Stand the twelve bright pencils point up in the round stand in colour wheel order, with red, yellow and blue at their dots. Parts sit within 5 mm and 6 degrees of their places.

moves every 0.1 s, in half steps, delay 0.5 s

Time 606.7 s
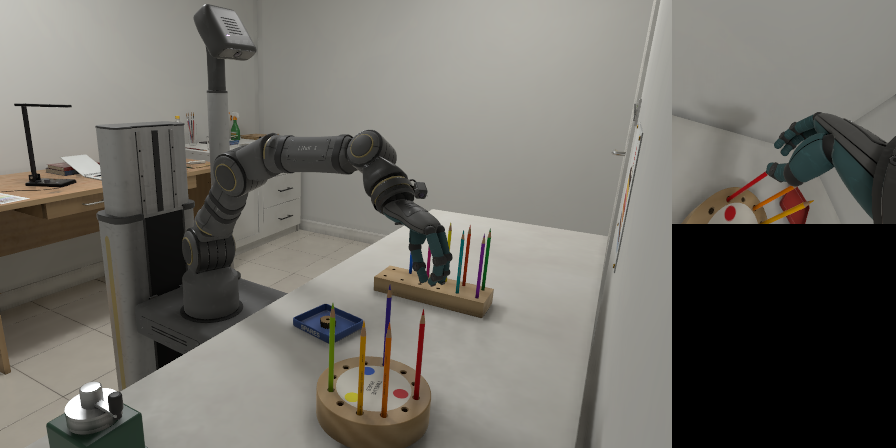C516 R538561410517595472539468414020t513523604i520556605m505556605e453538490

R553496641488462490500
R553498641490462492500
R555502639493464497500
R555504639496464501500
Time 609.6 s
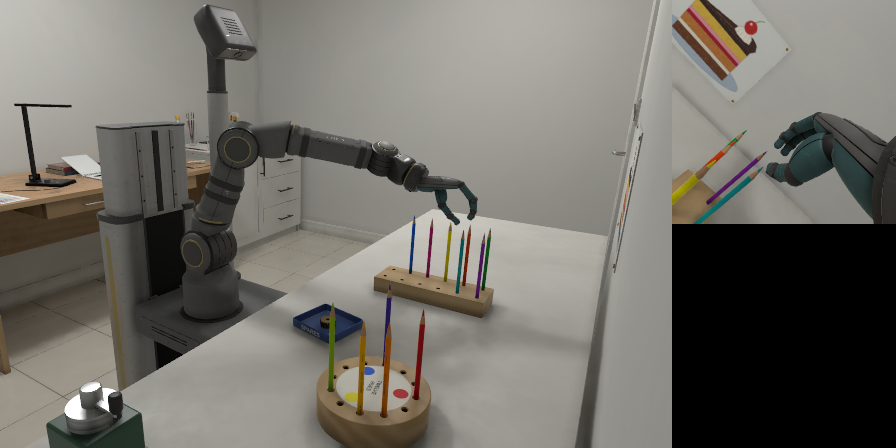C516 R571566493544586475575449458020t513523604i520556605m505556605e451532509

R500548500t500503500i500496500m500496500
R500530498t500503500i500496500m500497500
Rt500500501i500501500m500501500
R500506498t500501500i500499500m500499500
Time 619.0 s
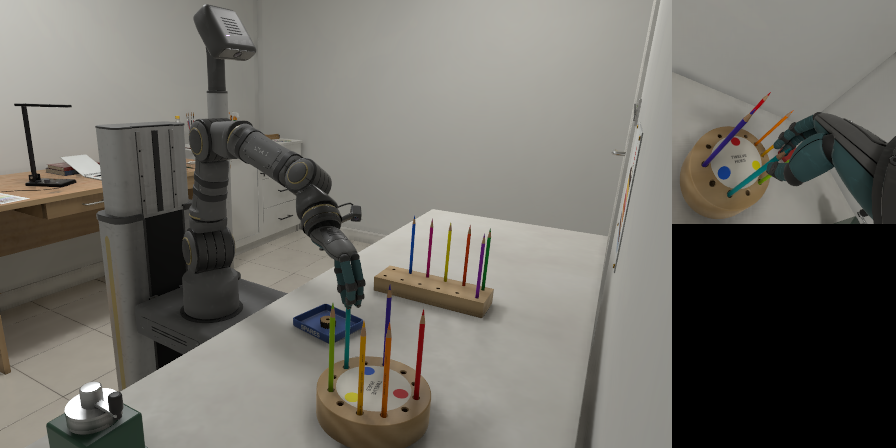C516 R508577415514596477530474408019t512524604i520555605m506555605e438530506

R546452624483474493500
R550466633480470489500
R551476637480464489500e456502575
R551482637482462489500
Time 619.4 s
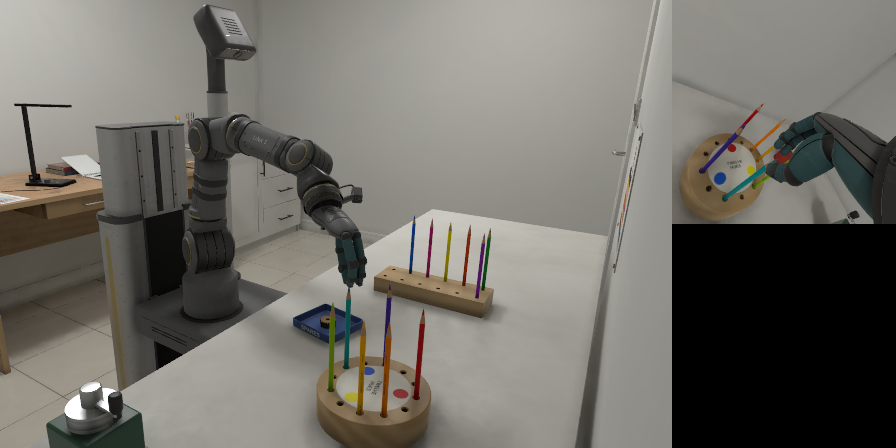C516 R510567419515596477531473409020t512523604i520556605m506555605e436529509

R551488637486458490500
R551492637488456492500
R553494637489454494500
R552496635489454494500
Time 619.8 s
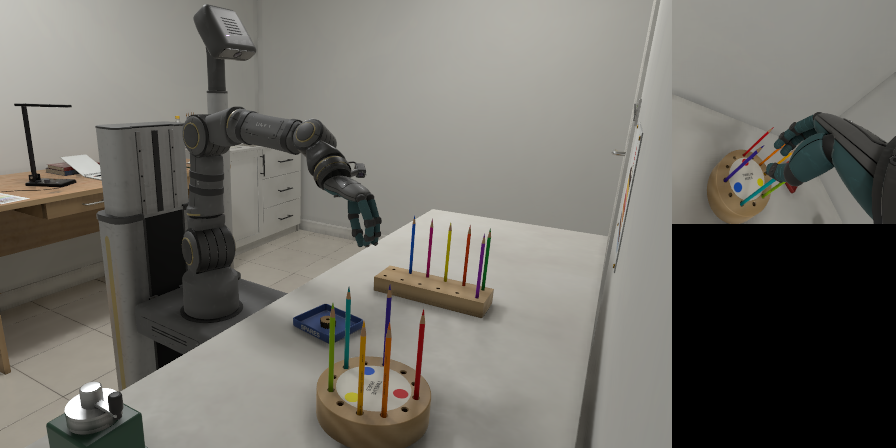C516 R517559438523593470541463417020t512523604i520556605m506555605e429528520

R552498635491454494500
R552500635493454495500
R554502635496456499500
R554506635496458503500
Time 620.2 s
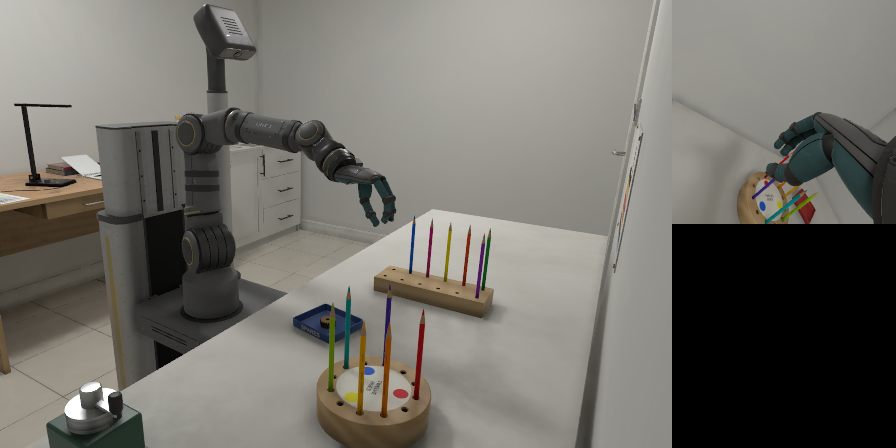C516 R525556461534589469556454432020t512523604i520556605m506555605e422530529

R556510634499460506500
R556512634499464508500
R553518631499470508500
R550524621499478506500
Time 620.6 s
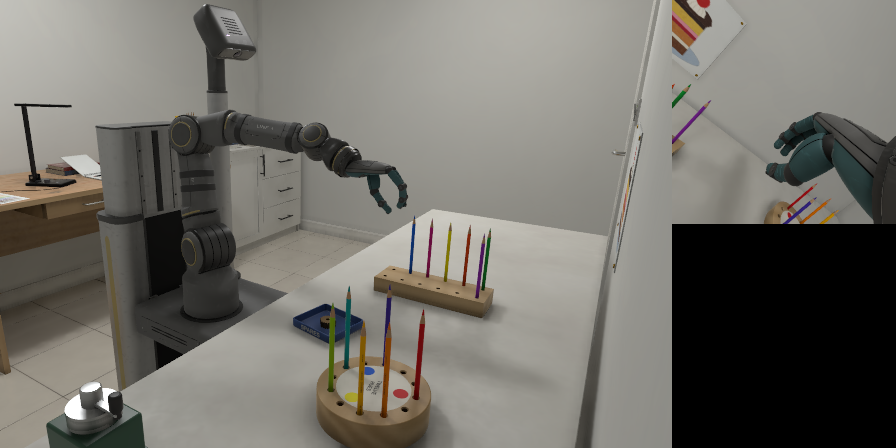C516 R535556485545586475571448452020t512523604i520556605m506555605e418531530

R539530595
R528534566
R515532538
R507526517
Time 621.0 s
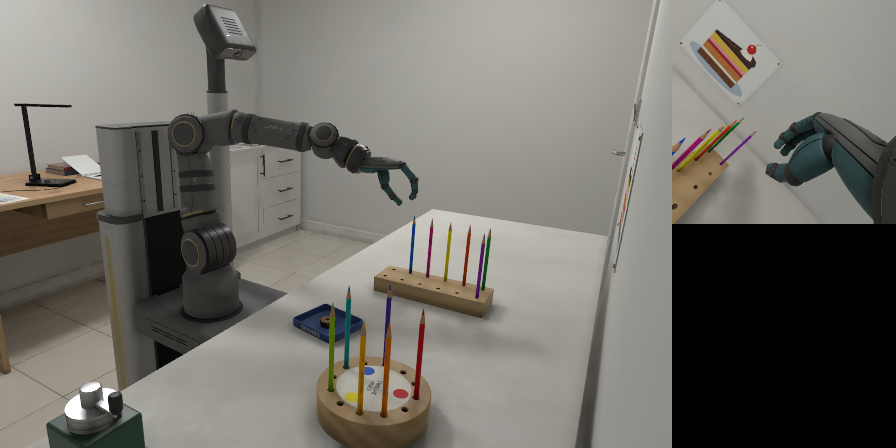C516 R542558504546587482580450467020t512523604i520556605m506555605e421530527

R503518506
hold
R502506498
hold
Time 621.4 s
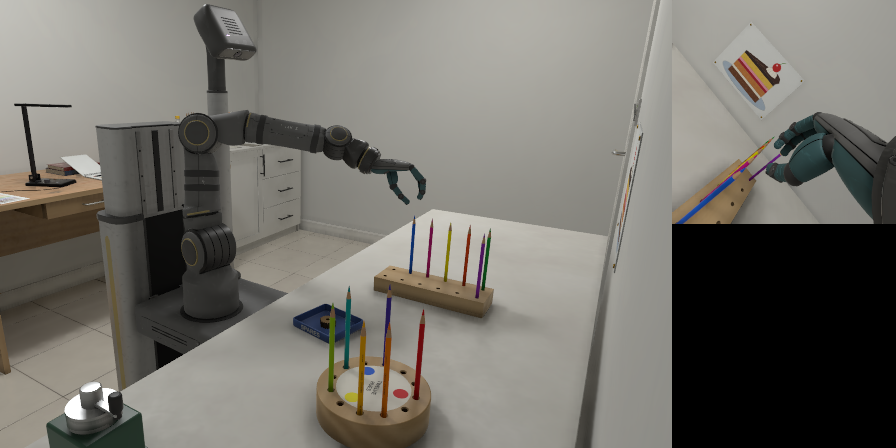C516 R548562520545588485583452473020t512523604i520556605m506555605e426529528

hold
hold
hold
hold
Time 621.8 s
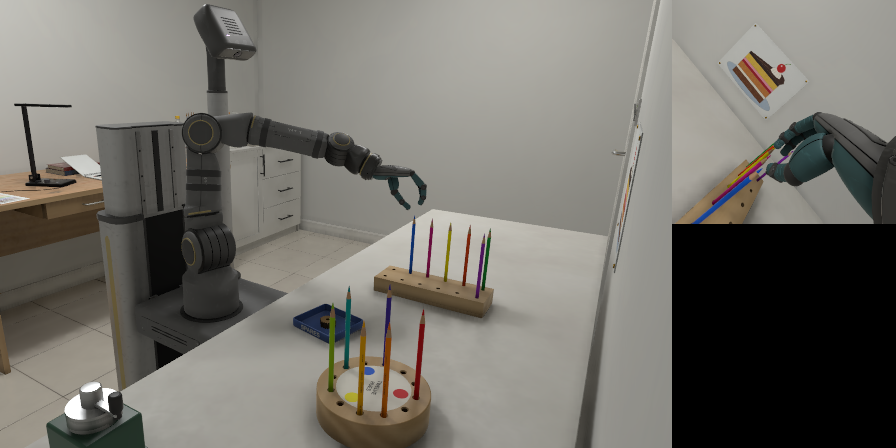C516 R549565521546588485583452473020t512523604i520556605m506555605e427529528

R499498496
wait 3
R500516498t500503500i500497500m500497500
R498532498t500505500i500495500m500495500
R498552498i500495500m500495500
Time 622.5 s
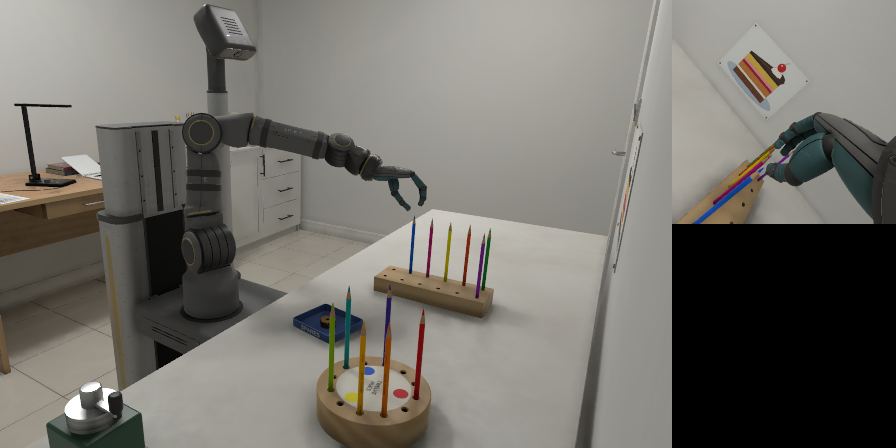C516 R549565521546588485583452473020t512523604i520556605m506555605e427529528

R500560498t500504500i500495500m500495500
R500558498t500504500i500495500m500495500
R500550498t500504500m500497500
R500532498t500501500i500498500
